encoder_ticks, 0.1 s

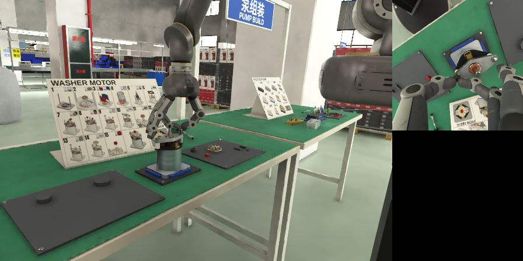R joints 2 39 -3 114 -5 32 -55, 543 -46 127, -1 -1 -100, 77 63 -1, 2, tips 0 -15 158, 30 95 176, 0 11 161, -30 94 176. Torso joints 880. Base. Camera 184 688 328, 37 -90 -24, -92 -39 5
2073,2492,2009,3345,1993,2413,1418,2,0,-15,158,30,95,176,0,11,161,-30,94,176,880,0,0,2048

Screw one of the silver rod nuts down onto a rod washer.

2060,2491,1990,3352,2036,2397,1494,0,0,-9,155,30,95,176,0,1,155,-30,94,176,880,0,0,2048
